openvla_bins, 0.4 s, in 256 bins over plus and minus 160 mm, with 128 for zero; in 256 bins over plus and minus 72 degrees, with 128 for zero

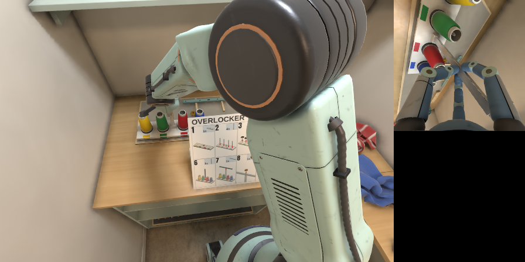R -112 -110 716, -6 -2 100, -6 -100 -2, 9, tips 0 -10 144, 13 5 145, -13 5 145. Base. Camera 707, 0 -58 -81

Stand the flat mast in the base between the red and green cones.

128 130 132 128 128 128 0 128 128 128 128 128 128 128 128 128 128 128 128
